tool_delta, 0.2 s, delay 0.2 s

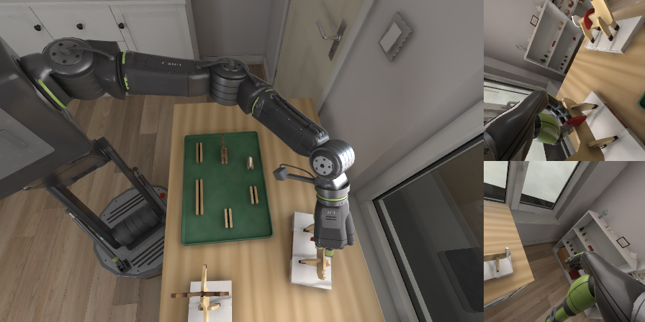R -238 401 -229, 0 100 0, 65 0 -76, 96, tips 15 -12 123, 21 106 124, 4 106 125, -13 107 122, -28 104 102. L 217 556 96, 35 94 -7, 18 1 98, 1, tips 15 -38 124, 24 -55 125, 6 -55 125, -10 -43 56, -22 -42 51. Base. Camera 720, 3 88 48, 100 -3 0

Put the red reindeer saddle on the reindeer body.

R500500500500500500500 L501500502500500500499t501489496i499506498m500505498r500500500l501501501 B500500500
